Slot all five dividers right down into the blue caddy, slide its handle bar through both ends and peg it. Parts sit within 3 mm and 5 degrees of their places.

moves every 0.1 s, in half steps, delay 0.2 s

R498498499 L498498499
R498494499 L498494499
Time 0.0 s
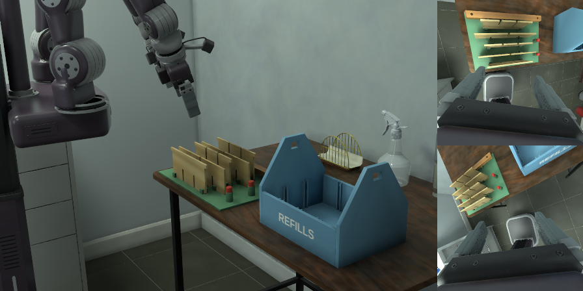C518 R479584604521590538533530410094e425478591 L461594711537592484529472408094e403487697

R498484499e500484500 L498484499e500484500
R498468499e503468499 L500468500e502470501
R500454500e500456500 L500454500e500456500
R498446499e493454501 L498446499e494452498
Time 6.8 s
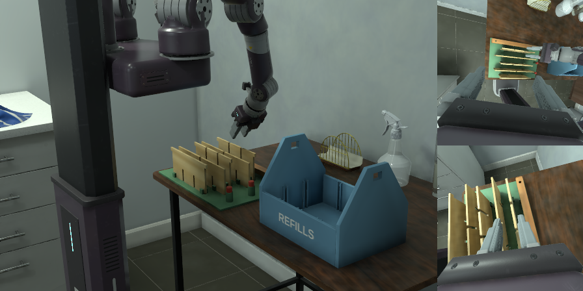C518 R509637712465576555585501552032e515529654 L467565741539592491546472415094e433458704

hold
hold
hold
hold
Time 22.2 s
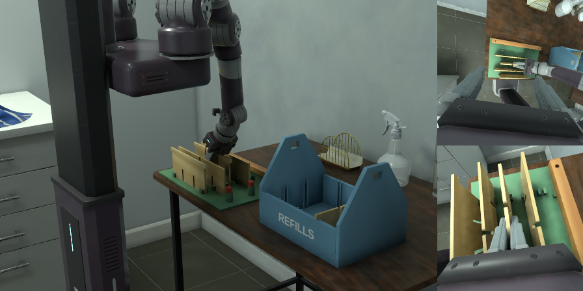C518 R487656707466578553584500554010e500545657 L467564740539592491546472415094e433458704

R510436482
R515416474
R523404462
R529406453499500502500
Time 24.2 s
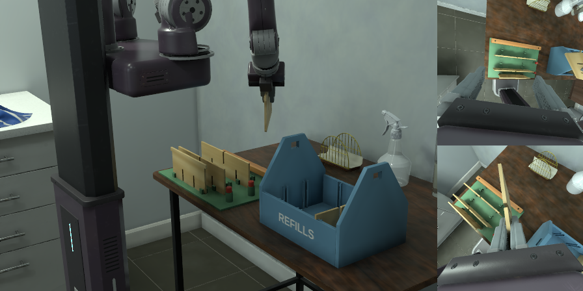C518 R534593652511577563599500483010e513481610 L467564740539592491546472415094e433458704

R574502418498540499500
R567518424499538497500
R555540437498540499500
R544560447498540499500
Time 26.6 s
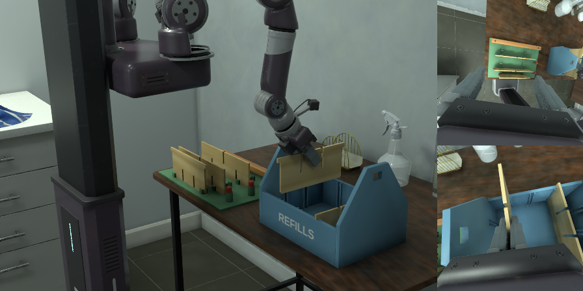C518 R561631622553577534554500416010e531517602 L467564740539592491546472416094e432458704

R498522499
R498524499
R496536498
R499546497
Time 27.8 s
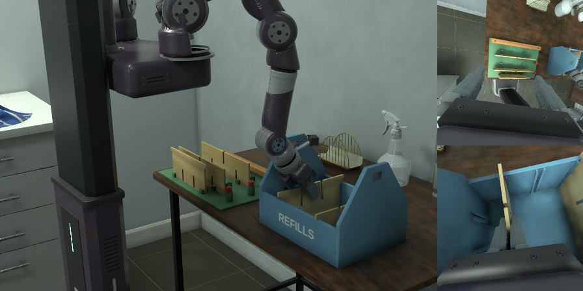C518 R561655622553577534554500416010e532541602 L467564740539592491546472416094e432458703

hold
hold
R498498499
hold
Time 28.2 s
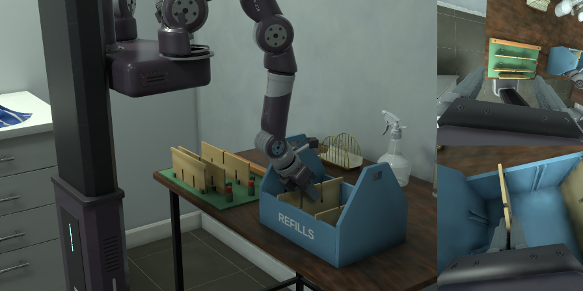C518 R561656622553577534554500416010e530542602 L467564740539592491546472416094e433458704

hold
hold
R500498500500500500520
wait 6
R496486498
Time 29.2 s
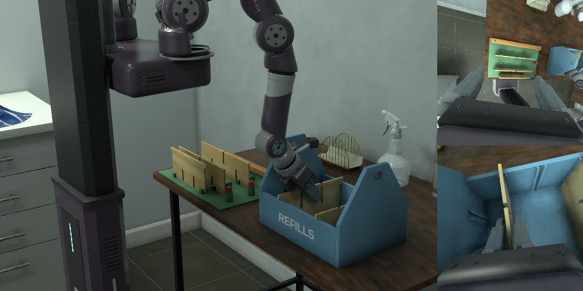C518 R561656622553577534554500416030e530542602 L467564740539592491546472416094e433458704

R496470498
R499440497
R500412500e509414499 Le500502500
R497392503500498500500
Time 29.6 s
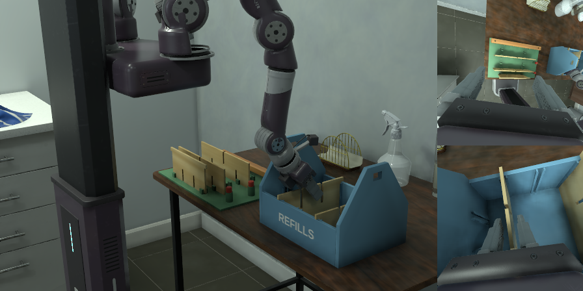C518 R561653622553577534554500416030e530539602 L467564740539592491546472416094e433458704

R492388508500494500500
R482392516497488501500
R471394527496480500500
R459404539495470502500
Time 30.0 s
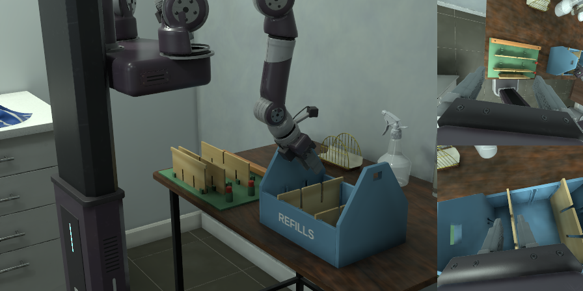C518 R560632623553578535555499417030e530519602 L467564740539592491546472416094e433458704

R452416547495464502500
R446436551492462503500
R440456555492460503500
R436482558492460503500
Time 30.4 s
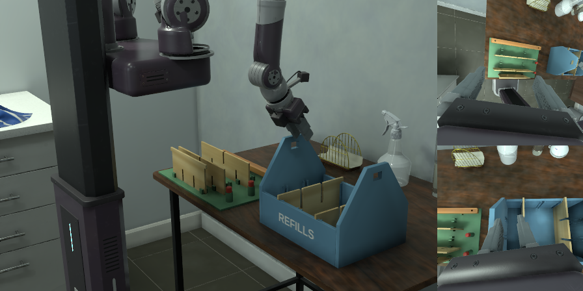C518 R552612630545580540570496428030e523497606 L467564740539592491546472416094e433458704

R434502559492460503500
R431524560492460503500
R428538561492460503500
R426546562492460503500
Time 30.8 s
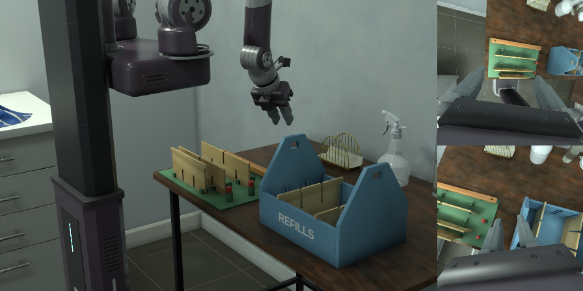C518 R540607642532583545587493451030e517490614 L467564740539592491546472415094e433458704

R426548562492460503500
R426550562492460503500
R427550560492460503500
R427548560492460503500
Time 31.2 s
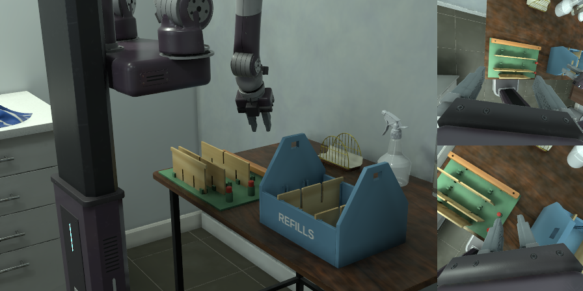C518 R525617656518587546597492477030e512497626 L467564740539592491546472415094e433458704

R427548560494460504500
R427548558494460504500
R427548558492460503500
R427548558492460503500
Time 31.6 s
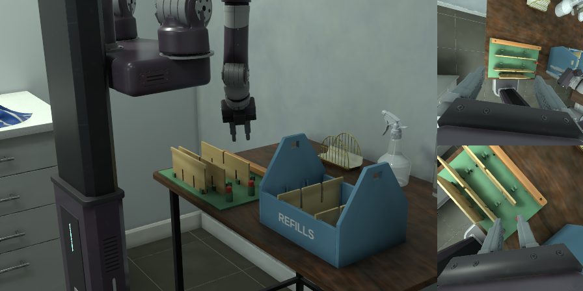C518 R510627669504590543600493505030e506506639 L467564740539592491546472416094e433458704

R428548556492460503500
R430546557492462503500
R433544554492464503500
R445536542495470502500
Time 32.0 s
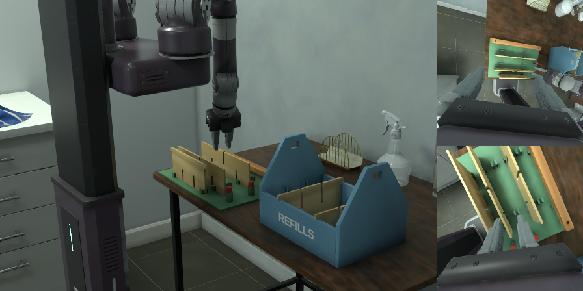C518 R495638682491593537594496533030e498516651 L467564740539592491546472416094e433458704

R462524527497478503500
R481512514499488502500
hold
hold
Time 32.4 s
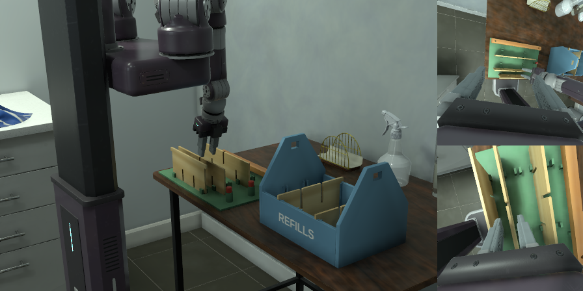C518 R484646691482594529585500553030e492523661 L467564741539592491546472416094e433458704

hold
R498510499
R497524503
R493540506
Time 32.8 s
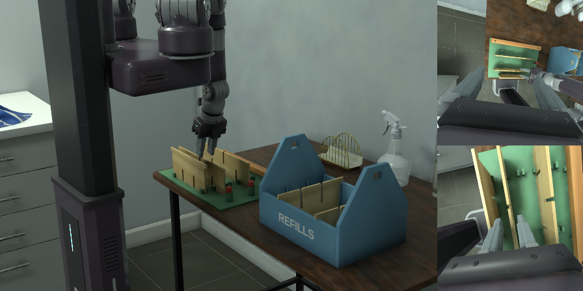C518 R483646692482594529584500554030e491524661 L467564740539592491546472416094e433458704

R492548508
R493548506
R495538507
R497528503
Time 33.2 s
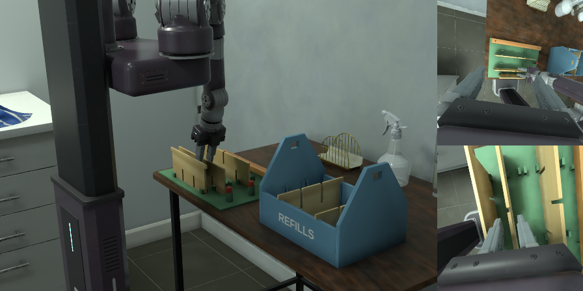C518 R482654693481594529584500554030e491532663 L467564740539592491546472416094e433458704

R497518501
hold
hold
hold
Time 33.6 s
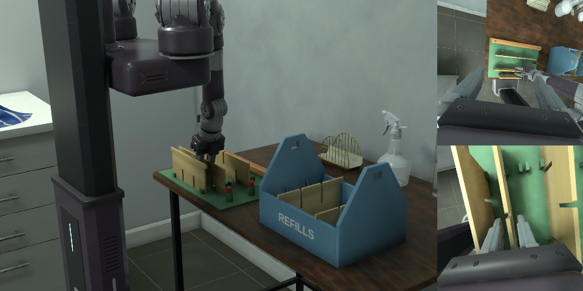C518 R481661695481594529584500554030e490539663 L467564740539592491546472416094e433458704

R501500498500500500470
hold
hold
R499498497
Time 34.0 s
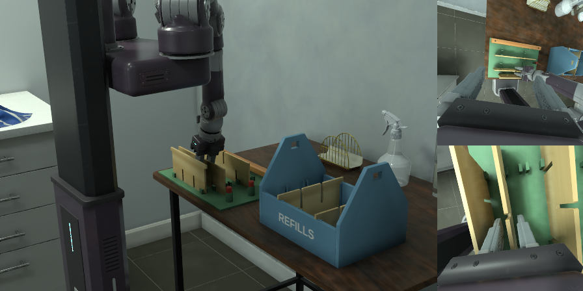C518 R481661695481594529584500554030e490539663 L467564740539592491546472416094e433458704

hold
hold
hold
hold
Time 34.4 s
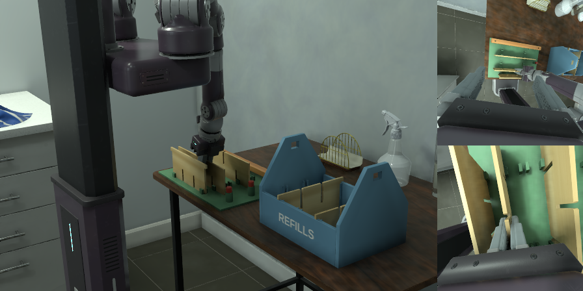C518 R481661695481594529584500554010e490539663 L467564740539592491546472416094e433458704

R501484492
R505464487
R514438478500502500500
R520418467500504500500
R529408458500506500500
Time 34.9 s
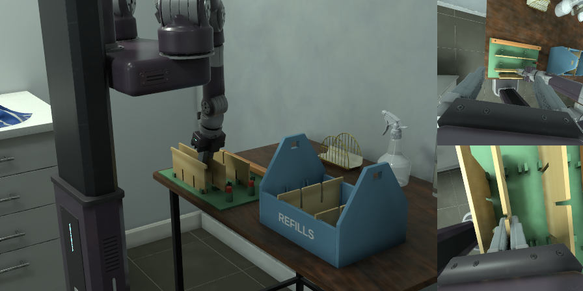C518 R482657694482594529584500554010e490536662 L467564741539592491546472416094e433458704

R534410451499508502500
R538414447499510502500
R541416444498512499500
R542416442498512499500
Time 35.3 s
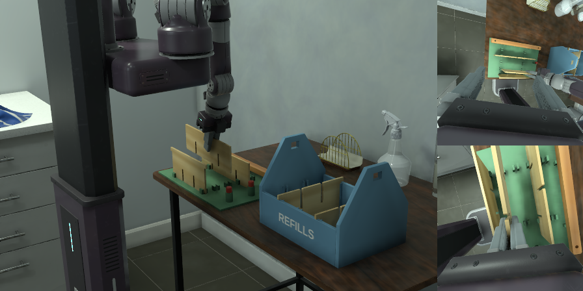C518 R488638685483594530587500550010e495518657 L467564740539592491546472416094e433458704

R542414442497512501500
R542416442497512501500e534416456 Le500502500
R545418441500512500500
R548426438500510500500
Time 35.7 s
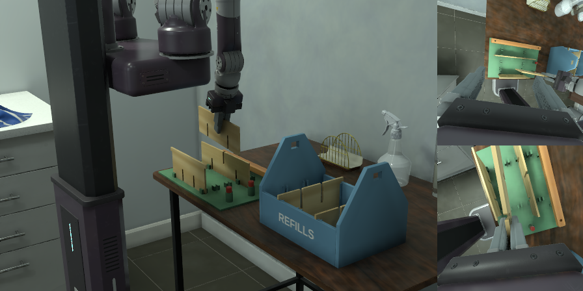C518 R498620673486594531591500542010e501500646 L467564740539592491546472416094e433458704

R553434431498510499500
R559444427497508501500
R563456423499506502500
R567468420500506500500
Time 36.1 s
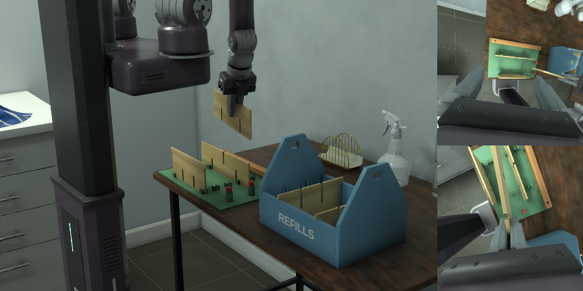C518 R508605660488594532594500535010e508484634 L467564740539592491546472416094e432458704

R570480417
R571490415
R571498415
R571502415
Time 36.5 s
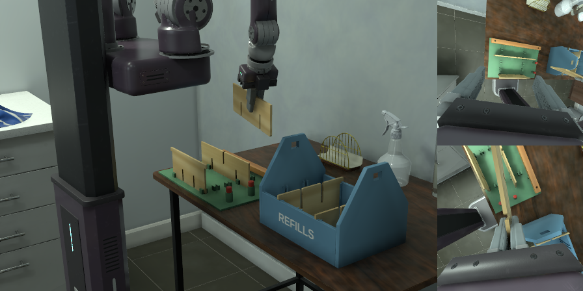C518 R522599643489594533595500532010e519477621 L467564740539592491546472416094e432458704

R571502415
R572502413
R572502413
R571502415
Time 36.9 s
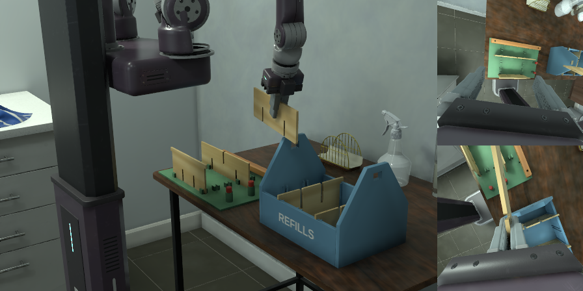C518 R537599626489594533595500532010e532477606 L467564740539592491546472416094e432458704

R571502415
R570502417
R564502421
R547502440
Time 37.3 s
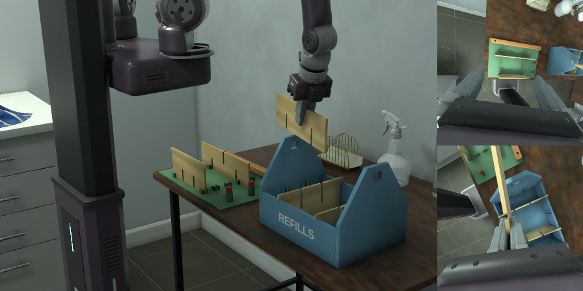C518 R552600608489594533595500532010e540479592 L467564740539592491546472416094e432458704

R533500460
R515498480
R503498493
hold
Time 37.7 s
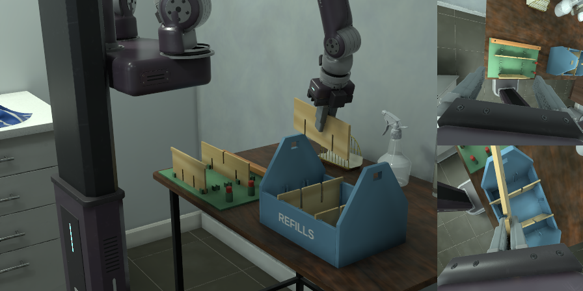C518 R562600597489594532595500532010e542482584 L467564740539592491546472415094e432458704

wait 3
R497498501
R495498502
hold
hold
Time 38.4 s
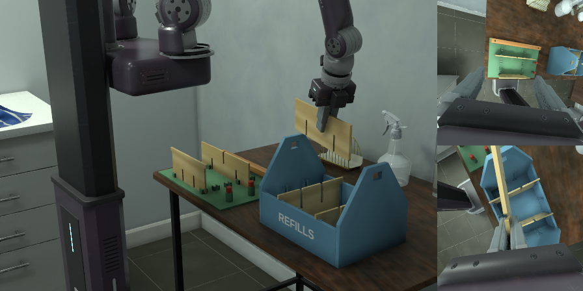C518 R562600597489594532595500532010e543482583 L467564740539592491546472415094e433458704

hold
R500512496
R501528494
R500550496
